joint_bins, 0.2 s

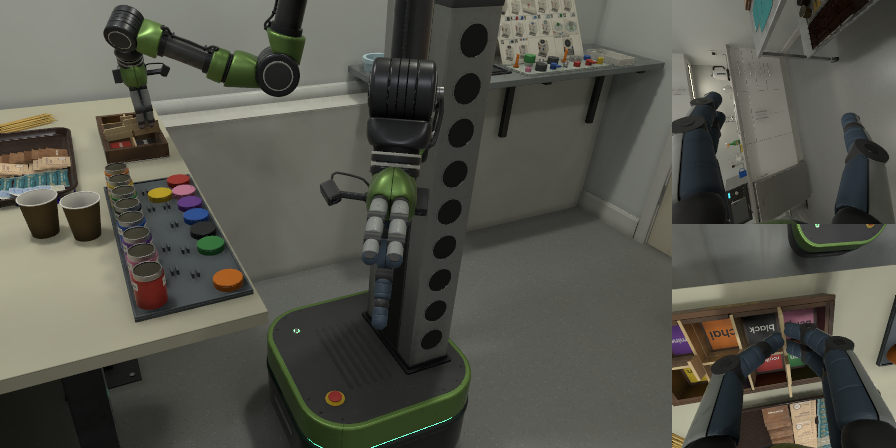R joints 17 6 107 -34 -103 -120, 451 -383 825, -8 12 -99, 0 99 12, 0, tips 0 -8 144, 12 7 145, -12 7 145. L joints 58 -9 134 0 -102 0, 323 599 952, 48 75 -45, -25 -38 -89, 126, tips 0 75 145, 12 -74 147, -12 -74 147. Torso joints 588. Base. Camera 573 1020 1306, -36 -79 -50, -91 41 3

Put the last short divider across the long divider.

127 128 128 128 129 126 0 128 128 128 128 128 128 128 128 128 128 128 128 128 128 128 255 128 128 128 128 128 128 128 128 128 128 128 128 128
